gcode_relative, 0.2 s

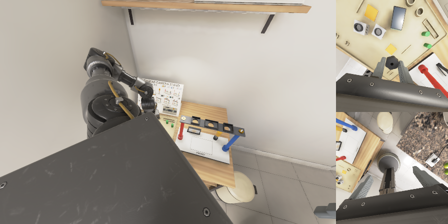R 351 -160 536, 0 0 -100, 0 -100 0, 110. L 243 517 178, 0 0 -100, 96 -30 0, 35. Base. Head 58 49. Camera 91 66 833, 35 56 -75, 85 -53 0

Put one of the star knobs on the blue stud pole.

T2 G91 G1 X4.5 Y-44.5 Z14.2 A-0.4 B0.2 C5.8 S0.5
